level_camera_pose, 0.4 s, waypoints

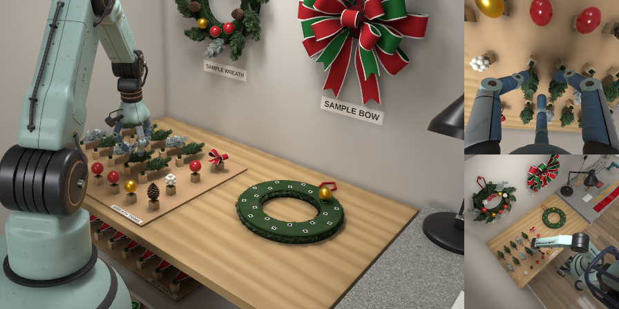R -260 576 1228, 3 100 5, -47 -3 88, 47, tips 0 -31 147, 27 16 146, -27 16 146. Base. Camera 690, 1 43 90, 100 -3 0
R435644557503600505453497588047t500500500i500500500m500500500 B500500500

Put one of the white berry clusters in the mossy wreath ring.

R400644566503600505457497590047m500500499
